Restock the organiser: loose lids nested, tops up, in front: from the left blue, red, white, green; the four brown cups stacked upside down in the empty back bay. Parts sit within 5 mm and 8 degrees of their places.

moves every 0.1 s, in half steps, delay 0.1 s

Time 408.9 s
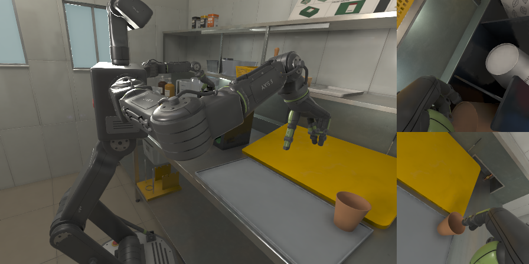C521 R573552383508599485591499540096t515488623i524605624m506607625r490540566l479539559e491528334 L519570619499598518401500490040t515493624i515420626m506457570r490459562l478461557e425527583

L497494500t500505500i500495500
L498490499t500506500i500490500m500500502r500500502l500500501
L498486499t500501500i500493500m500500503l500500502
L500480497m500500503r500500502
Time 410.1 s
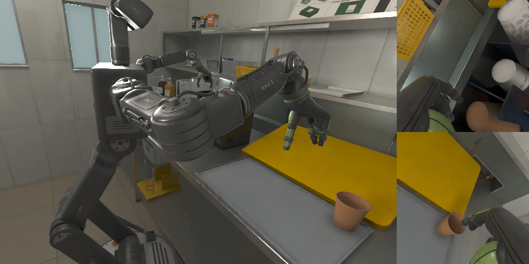C521 R573552383508599485591499540096t515488623i524605624m506607625r490540566l479539559e491528334 L507550611499598518401501488049t515497624i515410626m506457574r490459566l479461559e410524583

L413494443499488502500
L413498443499488502500
L414498447500488500500
L423498452500490500500
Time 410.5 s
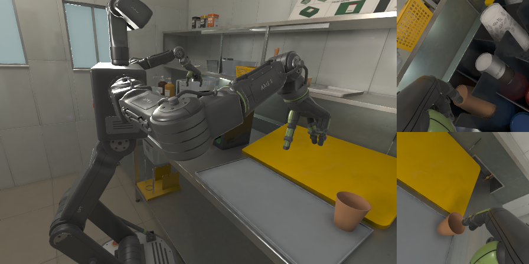C521 R573552383508599485591499540096t515488623i524605624m506607625r490540566l479539559e491528334 L489550600497598518402501480049t515497624i515410626m506457574r490459566l479461559e393530581

L442498464497494500500
L462498477
L482500488499498502500
hold
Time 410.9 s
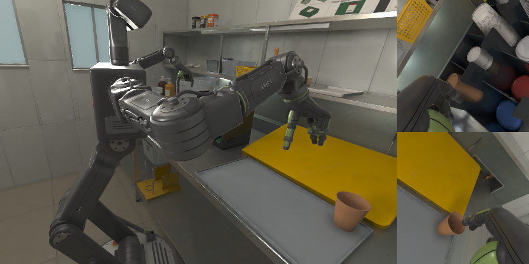C521 R573552383508599485592499540096t515488623i524605624m506607625r490540566l479539559e491528334 L478549593497598518403501476049t515497624i515410626m506457574r490459566l479461559e387533580

hold
hold
B501499500
B504493499
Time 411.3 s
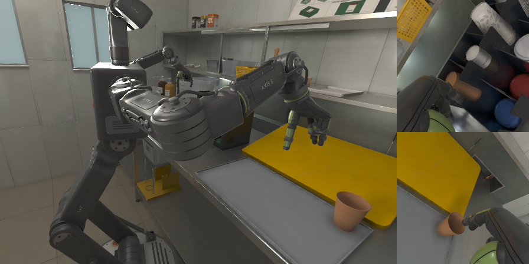C521 R573552383508599485591499540096t515488623i524605624m506607625r490540566l479539559e491528334 L478549593496598518403500475049t515497624i515410626m506457574r490459566l479461559e386533579

B509485499
B511481498
B508486499
hold
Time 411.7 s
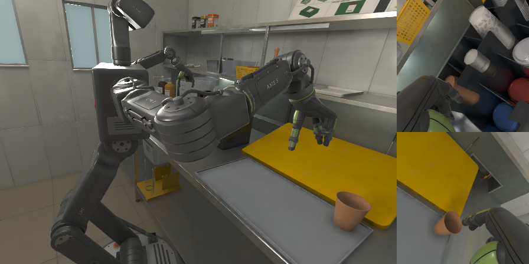C521 R578552378508599485592499540096t515488623i524605624m506607625r490540566l479539559e496528329 L484549588496598517403500476049t515497624i515410626m506457574r490459566l479461559e393533575

hold
hold
hold
hold
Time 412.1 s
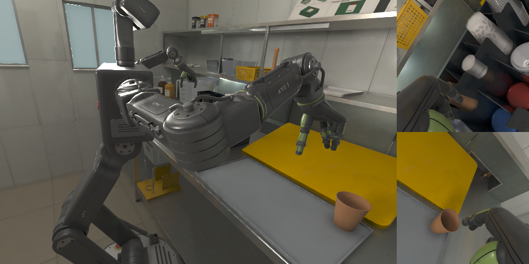C521 R578551379508598485592498540096t515488623i524605624m506607625r490540566l479539559e496528329 L483550589496598517403501476049t515497624i515410626m506457574r490459566l479461559e392533575

hold
hold
hold
hold
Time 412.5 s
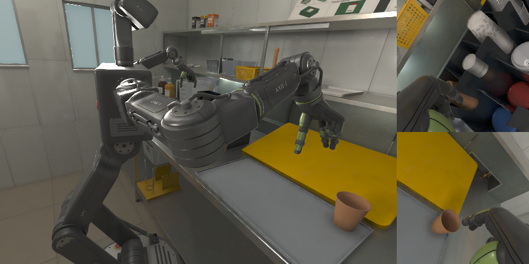C521 R579552378508599485592499540096t515488623i524605624m506607625r490540566l479539559e496528329 L484549588496598518403500476049t515497624i515410626m506457574r490459566l479461559e392533575

R512496504500506500500
R538500507500512500500
R570508512500520500500
R593516515500528500500
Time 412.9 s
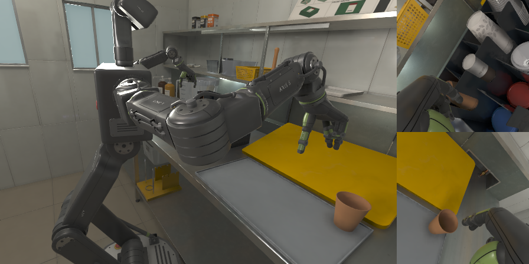C521 R584552379507599485594499534096t515488623i524605624m506607625r490540566l479539559e503527334 L484549588496598517403500476049t515497624i515410626m506457574r490459566l479461559e392533575

R603526518498532499500
R603536518498534499500
R597548516500534497500e566500581
R588562514500534497500e561506584
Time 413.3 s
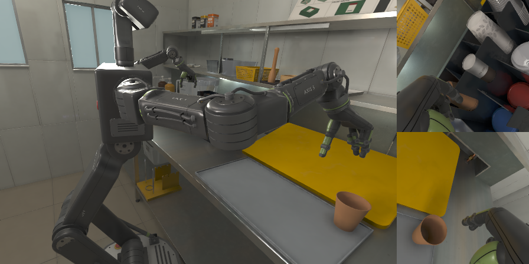C521 R606559382502599483599500511096t515488623i524605624m506607625r490540566l479539559e518527350 L484550588496598518403500476049t515497624i515410626m506457574r490459566l479461559e392533575

R575574512500534497500
R562588509500534497500
R546598506498528499500
R530596504498522499500
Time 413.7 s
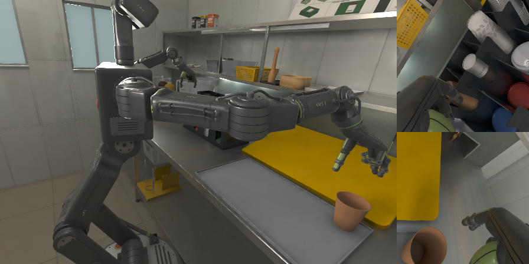C521 R621577385498599483599500487096t515488623i524605624m506607625r490540566l479539559e528533367 L484550588496598517403500476049t515497624i515410626m506457574r490459566l479461559e392532575

R517576501500514497500
R506550499
R501524498
hold
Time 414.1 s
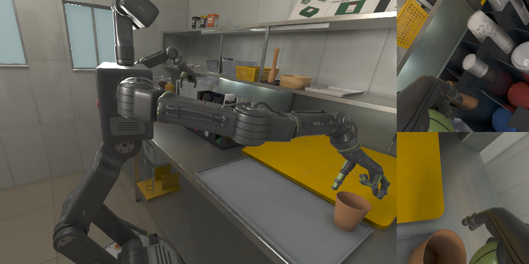C521 R625591385497598483598499479096t515488623i524605624m506607625r490540566l479539559e529538372 L484550588496598517403500476049t515497624i515410626m506457574r490459566l479461559e392532575

hold
hold
hold
R497508498
R497520495
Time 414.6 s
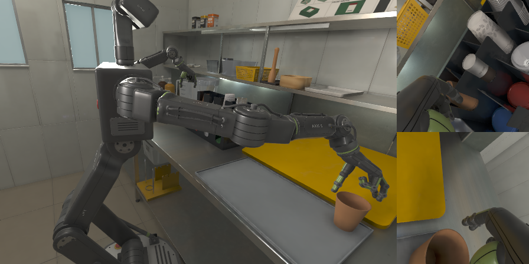C521 R625592385497598483598499479096t515488623i524605624m506607625r490540566l479539559e529539372 L484550588496598517403500476049t515497624i515410626m506457574r490459566l479461559e392532575

R497528495
R497528498
R497524498
R497516498
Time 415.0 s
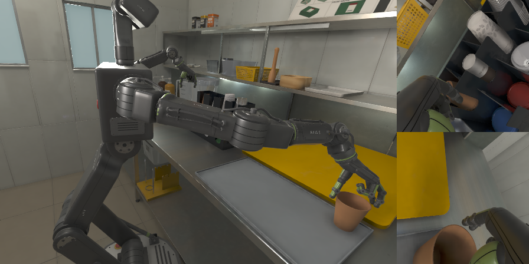C521 R625598385497598483598499479096t515488623i524605624m506607625r490540566l479539559e529542373 L484550588496598517403500476049t515497624i515410626m506457574r490459566l479461559e392532575

hold
R498500499
hold
hold
Rt500510501i500495501m500494500
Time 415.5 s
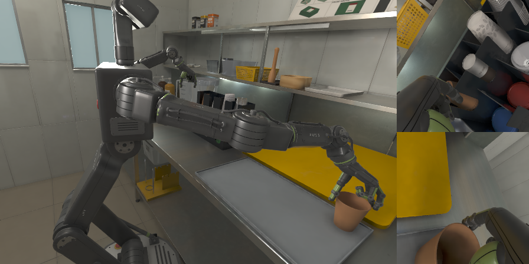C521 R625600385497598483598499479096t515488623i524605624m506607625r490540566l479539559e529542373 L484550588496598517403500476049t515497624i515410626m506457574r490459566l479461559e392532575

hold
Ri500494500m500494500
Rt500501500i500498500m500494500
Ri500501500m500494500
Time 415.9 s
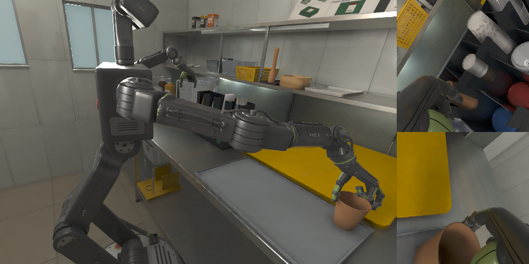C521 R625600385497598483598499479088t515496624i524599625m506599625r490540566l479539559e529542373 L484550588496598517403500476049t515497624i515410626m506457574r490459566l479461559e392532575

Rm500494500
Rt500506501i500497500m500499500
Rt499508501r500500498l500500499
Rl500500498
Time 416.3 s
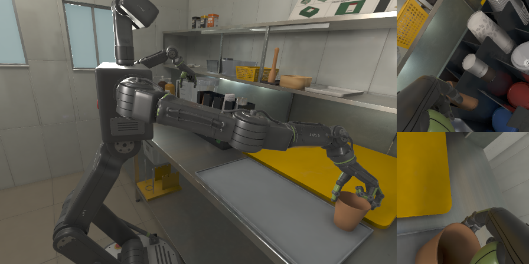C521 R625600385497598483598499479086t515497624i524599625m506597625r490540565l479539559e529542373 L484550588496598517403500476049t515497624i515410626m506457574r490459566l479461559e392532575

Rt500504501m500498501r500501498
Ri500498501r500501498
hold
hold
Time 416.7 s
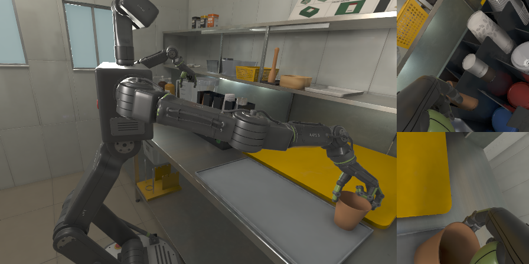C521 R625600385497598483598499479085t515498625i524599625m506597626r490541563l479539557e529542373 L484550588496598517403500476049t515497624i515410626m506457574r490459566l479461559e392532575

R498490499 L495494491494500501500t500501500i500498500
R496478499 L491490480489498501500
R490456500500502500500e500472487 L492480468480498499500
R479440501 L498472458472496500500
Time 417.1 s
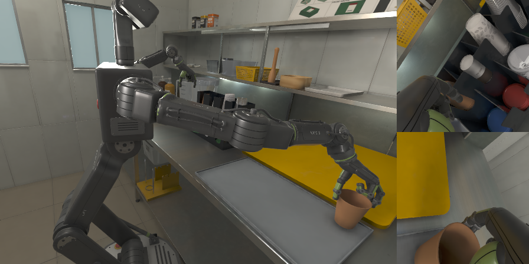C521 R624595385497598483598499478084t515498625i524598626m506597626r490541563l479539557e529539371 L483548584496599509403498475051t515498624i515408626m506457574r490459566l479461559e392532575

R457428506503502502500 L513466454465496503500
R437424511506502505500 L529464454463496501500
R425434514511506509500 L542468454463496501500
R418446516517510511500 L547472458462494503500
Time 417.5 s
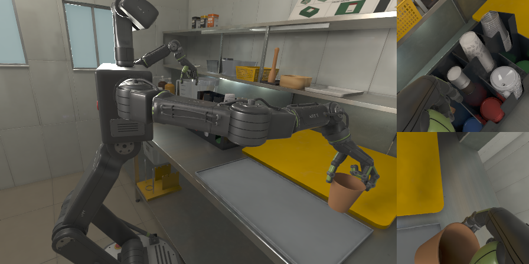C521 R612580388494599487597503476084t515499625i524598626m506597626r490541563l479539557e524533360 L488541573494598483404490473051t515498624i515408626m506457574r490459566l479461559e401528577

R417456518523514516500 L552476460462494503500
R420462520528516520500 L554480461463496501500
R422468524529518521500 L557486461463496501500
R423470526529518521500 L557492461462494500500
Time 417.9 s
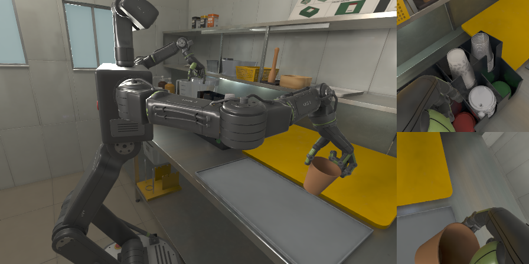C521 R597573393484599504594517469084t515499625i524598626m506597626r490541563l479539557e520531352 L499537565493591459405481474051t515498624i515408626m506457574r490459566l479461559e409525578

R425472530531518522500e483492476 L558498462462494500500e540488501
R426474535531518522500e487490482 L557502464463494501500
R428476542531518522500 L557506461463494501500
R430478546531518522500 L555514460463496501500
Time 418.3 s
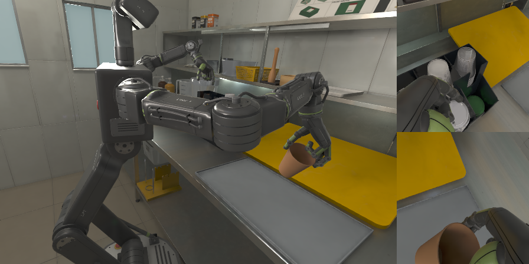C521 R581567401472592528585537463083t515499625i524598626m506597626r490541563l479539557e516529347 L512537556494576435407472477051t515498624i515408626m506457574r490459566l479461559e419523578

R434478550529518521500 L557516461463496501500
R438480555529518521500 L555520460462494500500
R443482562531518522500 L554524458462494500500
R448482566532518521500 L551526459463494501500
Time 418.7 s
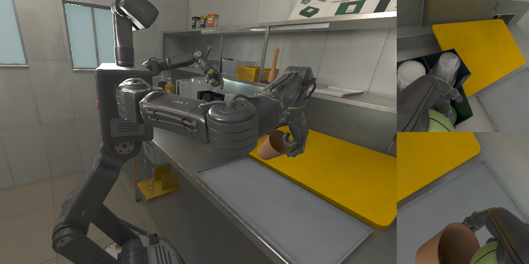C521 R568563413465578551573557463083t515499625i524598626m506597626r490541563l479539557e514530344 L524540546495554416408465482051t515498624i515408626m506457574r490459566l479461559e428525578

R453484568531516519500 L549528458464494500500
R458486572531516519500 L550532453464494500500e541524494
R463488575529518521500 L551534446468496502500
R466486578529518521500 L552534439472496500500
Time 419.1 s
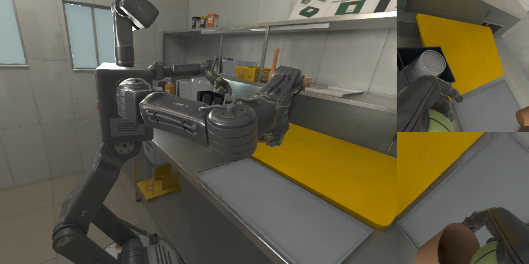C521 R558558432463556574557577471083t515499625i524598626m506596626r490541563l479539557e514533344 L537547534498527404409459490051t515498624i515408626m506457574r490459566l479461559e438532577

R470490579531516519500 L548530431480496499500e544540487
R475490580531518519500e515510520 L540524427487498500500
R478490582531518519500e515508520 L526516439494498501500
R481488585531518519500l500500499 L514506457497498500500
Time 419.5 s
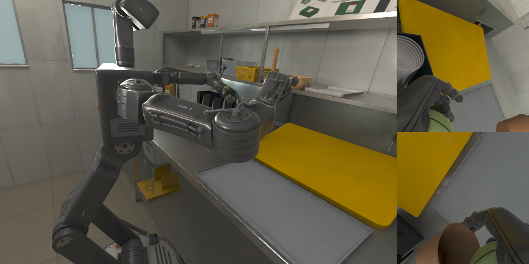C521 R553556448466536587543588481083t515499625i524598626m506596626r490541563l479539557e516535347 L545552521499517401410458494051t515498624i515408626m506457574r490459566l479461559e445537574

R482494590529516518500 L505502478
R484492597527516517500
R487492600522514515500
R489492597517510511500
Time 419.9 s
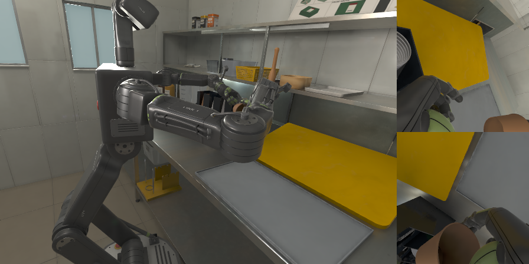C521 R550553471475511596528596497083t515499625i524598626m506596626r490541562l478539557e523539357 L547553517500516401410458493051t515498624i515408626m506457574r490459566l479461559e447538573

R493494573511506506500 L497498500
R494496546
R497496520
hold
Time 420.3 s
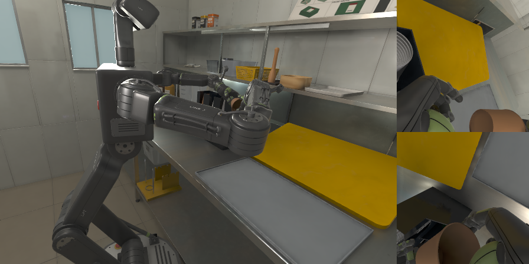C521 R550553483477505597526597501083t515499625i524598626m506596626r490541562l478539556e527540365 L547553518500516401410458493051t515498624i515408626m506457574r490459566l479461559e447538573

hold
hold
L500502487
L502506476498502499500
